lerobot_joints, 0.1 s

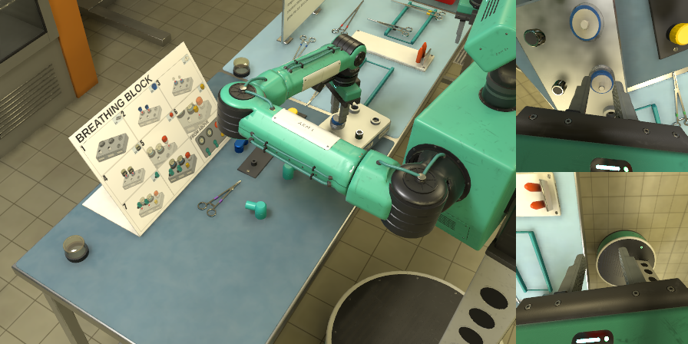R joints 104 107 -88 134 -83 103 -81, 304 -491 181, 0 0 -100, -95 -32 0, 49. L joints 92 8 -97 104 90 -83 -18, 454 -84 87, 0 0 -100, 91 -41 0, 33. Torso joints 627. Base. Camera -156 938 1158, 44 -50 -75, -75 -66 0
{"right_j1.pos": 103.8, "right_j2.pos": 107.4, "right_j3.pos": -88.5, "right_j4.pos": 134.2, "right_j5.pos": -82.7, "right_j6.pos": 103.1, "right_j7.pos": -81.3, "right_grip.pos": 44, "left_j1.pos": 92.1, "left_j2.pos": 8.1, "left_j3.pos": -96.6, "left_j4.pos": 104.2, "left_j5.pos": 90.1, "left_j6.pos": -83.4, "left_j7.pos": -18.0, "left_grip.pos": 30, "t1.pos": 626.5, "forward.pos": 0.0, "left.pos": 0.0, "turn_left.pos": 0.0}

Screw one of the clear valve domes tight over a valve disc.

{"right_j1.pos": 104.0, "right_j2.pos": 107.3, "right_j3.pos": -88.2, "right_j4.pos": 134.2, "right_j5.pos": -82.3, "right_j6.pos": 103.5, "right_j7.pos": -81.1, "right_grip.pos": 44, "left_j1.pos": 94.8, "left_j2.pos": 10.5, "left_j3.pos": -95.7, "left_j4.pos": 106.2, "left_j5.pos": 92.9, "left_j6.pos": -84.1, "left_j7.pos": -14.7, "left_grip.pos": 57, "t1.pos": 624.2, "forward.pos": 0.2, "left.pos": 0.2, "turn_left.pos": 0.0}
